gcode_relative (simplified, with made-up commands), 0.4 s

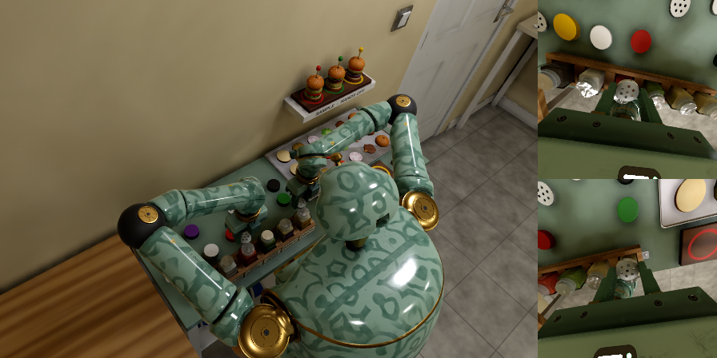R 355 -164 124, 0 0 -100, 0 -100 0, 38. L 355 53 125, 1 0 -100, -1 -100 0, 38. Base. Camera -96 442 1144, 44 -44 -78, -62 -78 9

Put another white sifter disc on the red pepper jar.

T1 G91 G1 X-11.9 Y0.8 Z-1.6 A0.5 B0.1 C0.0 S32.0
T2 G91 G1 X-11.9 Y1.8 Z-1.2 A0.4 B0.6 C0.0 S32.2
